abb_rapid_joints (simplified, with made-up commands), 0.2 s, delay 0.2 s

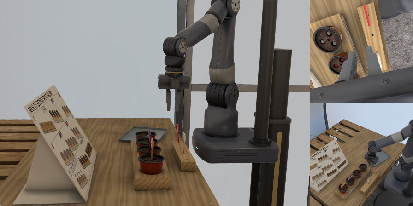R joints -39 6 108 -1 66 130, 298 189 184, 1 -1 -100, -100 2 -1, 20. Torso joints 514. Base. Camera 501 1541 447, -10 -98 -18, -100 10 2
MoveAbsJ [-38.8,6.2,108.0,-0.7,65.8,130.1], v10, fine, tool0;
g_MoveTo 19.8;
Set_torso [514.4];
Set_base [0.0,0.0,0.0];

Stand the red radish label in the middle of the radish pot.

MoveAbsJ [-33.5,2.1,121.2,-0.1,56.2,124.5], v300, fine, tool0;
Set_base [0.0,-0.1,0.0];
